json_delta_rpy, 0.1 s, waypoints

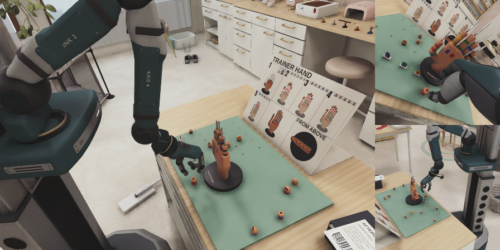R 409 76 74, 0 0 -100, 99 17 0, 16, tips 15 25 124, 15 69 126, 6 43 75. Base. Camera 465 -512 685, -7 81 -58, 99 0 -12

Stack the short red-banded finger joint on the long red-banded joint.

{"arm": {"position": {"x": 0.0, "y": 0.0, "z": -16.5}, "rotation": {"roll": 0.1, "pitch": 0.0, "yaw": 0.1}, "thumb": {"thumb_x": -0.2, "thumb_y": 0.2, "thumb_z": 0.0}, "index": {"index_x": 0.2, "index_y": 0.7, "index_z": -0.9}, "middle": {"middle_x": -0.1, "middle_y": -0.1, "middle_z": -0.2}}, "base": {"forward": 0.7, "left": 0.0, "turn_left": 0.0}}
